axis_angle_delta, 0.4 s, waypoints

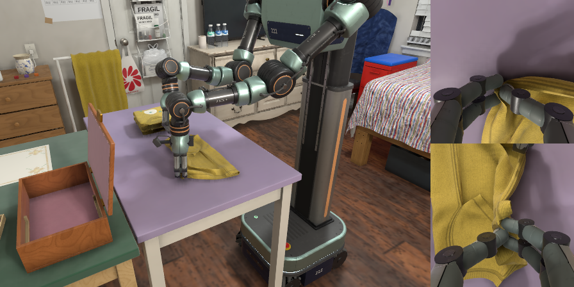R 555 -75 85, 8 39 -92, 100 -4 7, 0, tips 0 -2 141, 12 7 145, -12 7 145. L 613 86 19, 4 -3 -100, -43 -90 1, 0, tips 0 5 141, 12 -7 145, -12 -8 144. Base. Camera 914 889 563, -42 -78 -46, -87 49 -3

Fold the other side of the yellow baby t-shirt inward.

right position: -0.1 0.0 -0.1; rotation: 0.41 -0.91 0.00 0.4; thumb: 0.0 1.6 -1.0; index: 0.0 -1.8 -0.9; middle: 0.0 -1.7 -0.9
left position: -0.1 0.7 1.0; rotation: -0.73 -0.36 0.59 6.8; thumb: 0.0 -1.7 -1.0; index: 0.0 1.6 -0.8; middle: 0.0 1.4 -0.7
base: 0.0 0.0 0.0
